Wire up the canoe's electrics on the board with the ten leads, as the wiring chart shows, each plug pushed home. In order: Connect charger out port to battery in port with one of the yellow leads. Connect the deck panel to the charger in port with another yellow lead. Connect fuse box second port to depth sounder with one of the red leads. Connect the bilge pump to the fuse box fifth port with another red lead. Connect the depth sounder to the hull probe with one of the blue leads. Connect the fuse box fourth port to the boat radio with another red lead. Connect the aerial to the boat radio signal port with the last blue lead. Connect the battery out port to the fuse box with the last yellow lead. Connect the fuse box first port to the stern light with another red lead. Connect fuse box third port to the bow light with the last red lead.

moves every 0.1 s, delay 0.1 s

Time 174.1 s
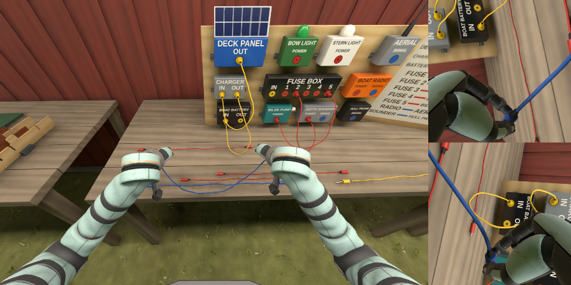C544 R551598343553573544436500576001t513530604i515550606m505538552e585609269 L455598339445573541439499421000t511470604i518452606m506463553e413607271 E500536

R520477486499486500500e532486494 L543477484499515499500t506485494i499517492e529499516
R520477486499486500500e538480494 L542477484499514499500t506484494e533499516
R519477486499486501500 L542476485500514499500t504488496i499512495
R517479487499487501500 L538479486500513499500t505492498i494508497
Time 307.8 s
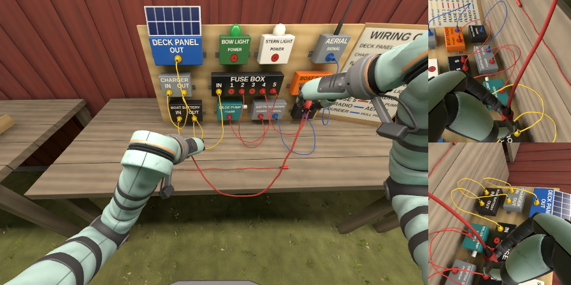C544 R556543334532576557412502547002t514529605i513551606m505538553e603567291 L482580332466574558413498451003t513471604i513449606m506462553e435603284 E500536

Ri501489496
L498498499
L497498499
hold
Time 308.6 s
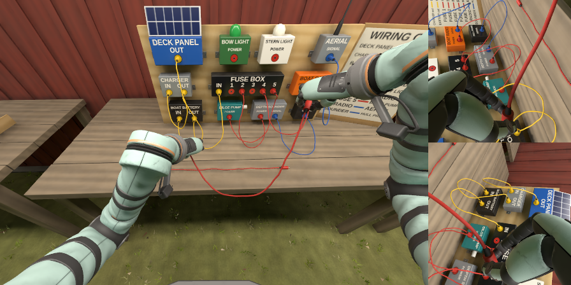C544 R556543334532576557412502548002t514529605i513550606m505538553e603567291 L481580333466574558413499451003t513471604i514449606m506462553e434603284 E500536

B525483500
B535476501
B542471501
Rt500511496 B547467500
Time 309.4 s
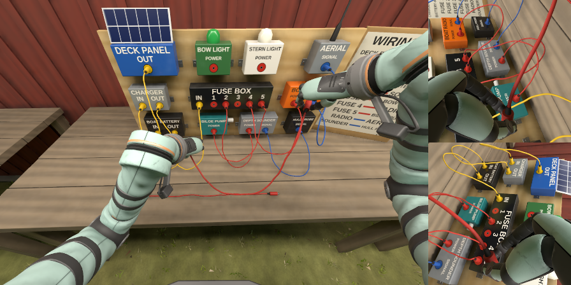C544 R556544333532576557412502547002t513529605i513550606m505538553e601567288 L481580332466574558413498451003t513471604i514449606m506462553e432603281 E500536

B517489501
hold
hold
hold
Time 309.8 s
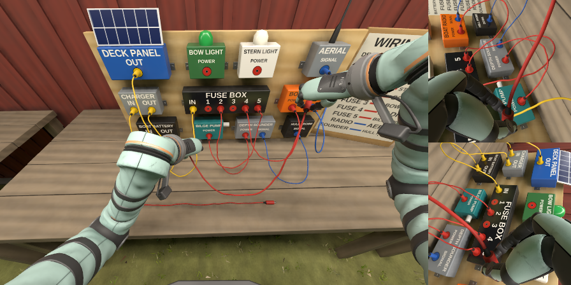C544 R556543333532576557412502547002t513529604i513550606m505538553e603566290 L480580332466574558413498451003t513471604i514449606m506462553e434603283 E500536

hold
L502500502
hold
hold
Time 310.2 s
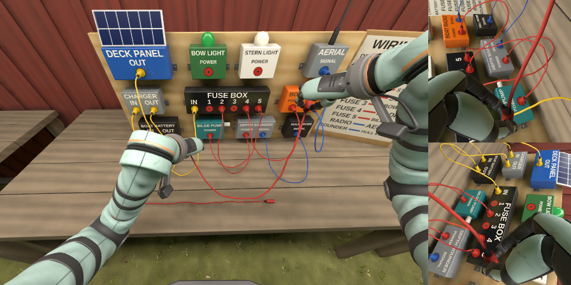C544 R556544334532576557412502548002t513529604i513550606m505538553e603567291 L481580333466574558413499451003t513471604i514449606m506462553e434603284 E500536

hold
hold
hold
hold
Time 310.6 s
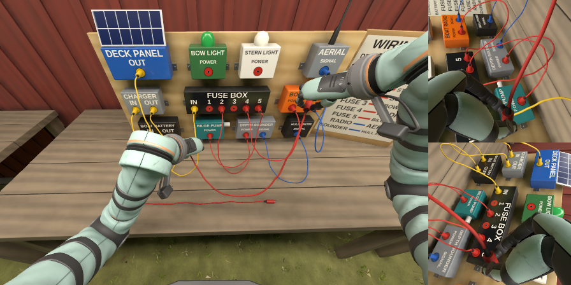C544 R556543334532575557412502548002t513529604i513550606m505538553e603567291 L481580332466574558413499451003t513471604i514449606m506462553e435603285 E500536

hold
hold
hold
hold
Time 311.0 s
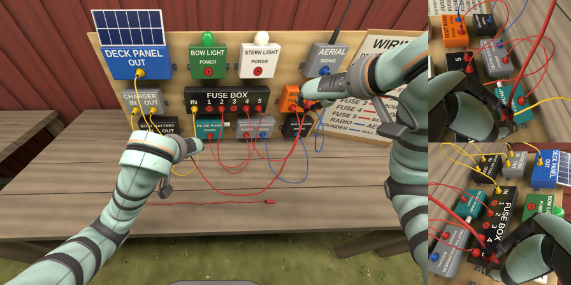C544 R556543334532576557412502548002t513529604i513550606m505538553e603567291 L481580332466574558413499451003t513471604i514449606m506462553e434603284 E500536

hold
hold
hold
hold
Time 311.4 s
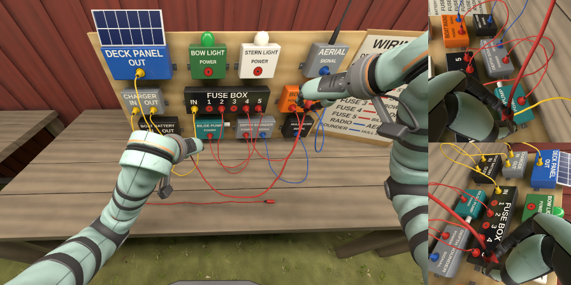C544 R556543334532576557412502548002t513529604i513550606m505538553e603567291 L481580332466574558413499451003t513471604i514449606m506462553e434603284 E500536

R497498503500498500500 L501498503500502500500
R494498508500495500500e492505504 L504498509500505500500
R490498516500492500500e487507507 L507498517500508499500
R487498523500489500500 L510498523500511499500
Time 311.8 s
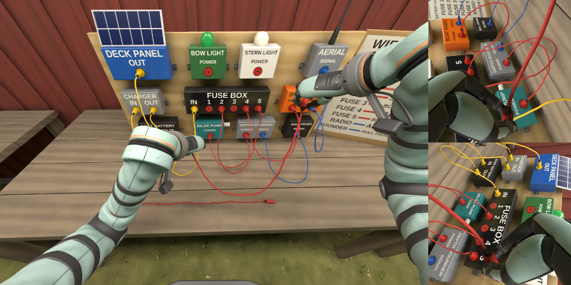C544 R555543337529576558410502543002t513529604i513550606m505538553e602568292 L483580336469574559410498455003t513471604i514449606m506462553e433602286 E500536

R483498529500486501500t500512496i502488496 L513498530500514499500t502488496i501512496
R481498533500483501500t500514495i502486495 L515498535500516499500t503486496i502514495
R481498535500483501500t501516494i503484494e457506516 L516498536500517499500t503484495i502516494
R481498534500484501500t502518493i503482493e458501515 L516498536500517499500t503483494i503517493
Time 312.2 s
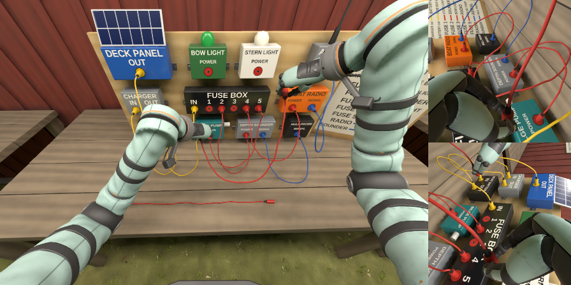C544 R547543351514577562402501521002t512529604i513550606m505538553e589571298 L490580350483575564403498475002t514471605i514449606m506462553e431596290 E500536

R483498533500485500500t502520492i503481492e463495513 L514497535500515498500t502481492i503519491
R487498532501488500500t502522491i504479491e468491511 L511498533500512498500t502480492i503520491
R491498527501492500500 L507498528501509499500
R494498522501496500500t503521491 L504498522501505500500i501520491
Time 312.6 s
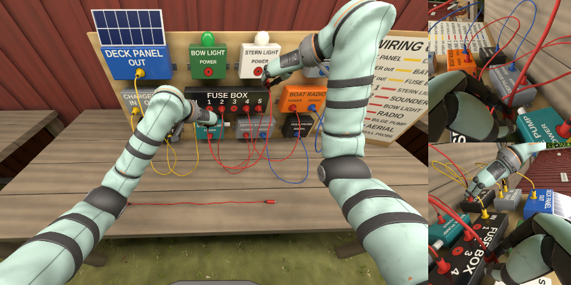C544 R541543366500578563400500501001t512530604i513550606m505538553e574569303 L496580365497576565400500495002t513470605i516450605m506462553e434589296 E500536

R497497515 L502498515
R499497509 L501498510
R500498504t502518493i503481493 L500498505t503483493i501517493
R500498501t501512496i502487496 L500497502t503489496i500511496
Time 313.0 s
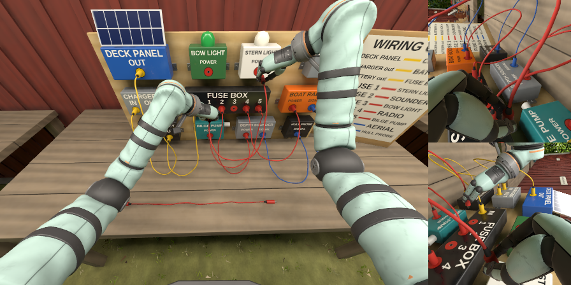C544 R539543373499577563400500498001t512530604i513550606m505538553e569566305 L497580372499576565400500498002t513470605i515450605m506462553e436585299 E500536

R500498500t501510497i502489497 Lt503491497i500509497
hold
Lt501490497
hold
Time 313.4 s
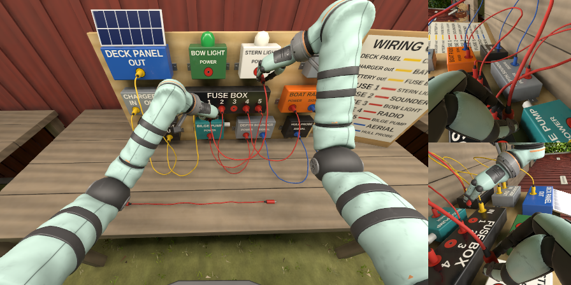C544 R539543373499577564400500499002t512529604i513551606m505538553e569565306 L497579373499575566400500498003t515471605i513450605m506462553e436585299 E500536

hold
hold
R500498498
R501498498
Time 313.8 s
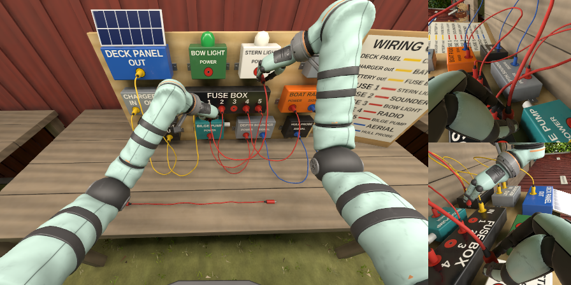C544 R539543373499577564400500499002t512529604i513551606m505538553e569565306 L497580373499575566400500498003t515471605i513450605m506462553e436585299 E500536

hold
Lt499490497
hold
hold
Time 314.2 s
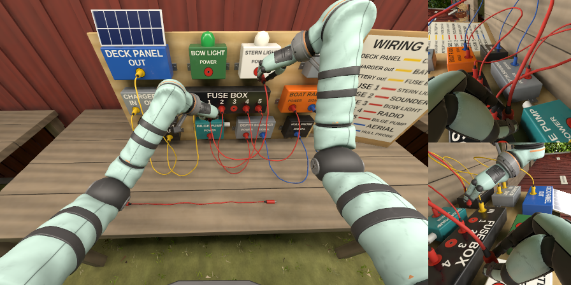C544 R540543373499577564400500499002t512529604i513551606m505538553e569565306 L497580373499575566400500498003t514471605i513450605m506462553e436585299 E500536

hold
hold
R499498499498500500500t502511496 L500499499500501500500
R500498500495500500500 L500499500501502500500
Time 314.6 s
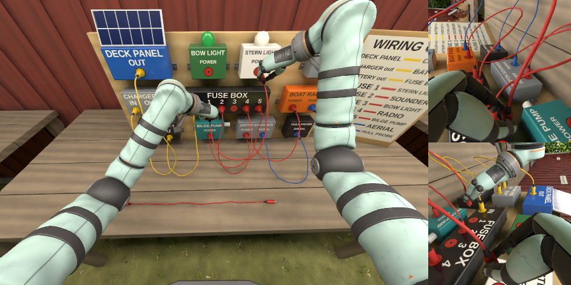C544 R540543373499577563400500499002t512529604i513551606m505538553e569565306 L497580373499575566400500498003t513471605i513450605m506462553e436585299 E500536

R500497501492501500500 L499499501
R499497501490501500500 L499499501501502500500
R500498501491501500500 L499498501
R500498500494501500500 L499498501501501500500
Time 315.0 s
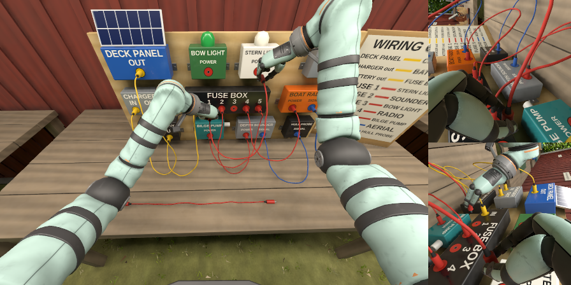C544 R540543374500585553400500500002t513530604i513551606m505538553e570560307 L497580374501575567400500501003t513471605i513450605m506462553e436585299 E500536

R499497499497501500500
hold
R500498498
hold
R500498499 L500499499
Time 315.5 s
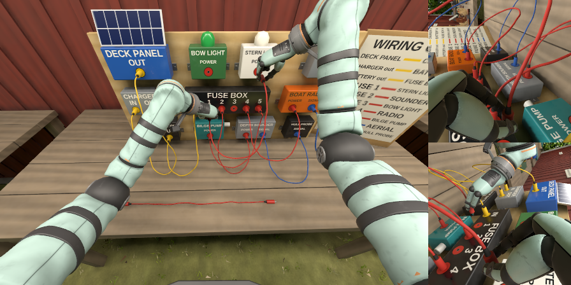C544 R540543374500587549400500501002t513530604i513551606m505538553e570557307 L497580374501574567400500502003t513471605i513450605m506462553e436584299 E500536

R500498503499499500500 L500499502
R500499507497498500500 L500498507501500500500
R499499512496498500500 L499498512
R499498516496498500500t503513496i502487495 L499499515501500500500
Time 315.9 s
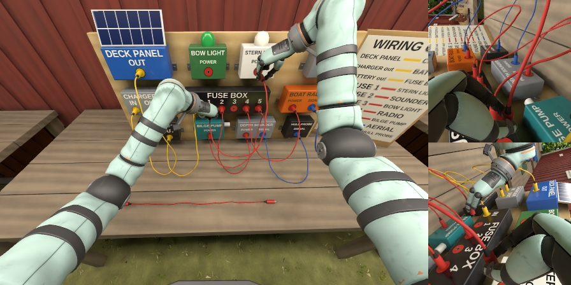C544 R540543377499589546400500499002t513530604i513551606m505538553e569554308 L497580377501574568400500502003t513471605i513450605m506462553e436584300 E500536

R500498514497499499500t503515495i502485494 L499498513
R500498509498500499500t503517494i503483493 L499498510
R500498505t502519493i503481493 L499498507t499490497
R500498504t502517494i503484494 L499498505
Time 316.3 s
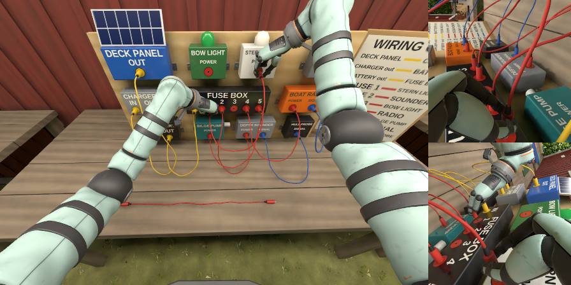C544 R540543383499591542400500497002t514530604i514550606m505538553e566544308 L497580382501573568400500502003t513471605i513450605m506462553e438580301 E500536

R500499504t501510497i502489497 L499498504501500500500
R500499503 L499499504t500489497i502511497
R500500503t500511497i501487496 L499500505t499487496i502513496
R501500504500500500500t499513496i501485495 L499500506t499485495i502515495
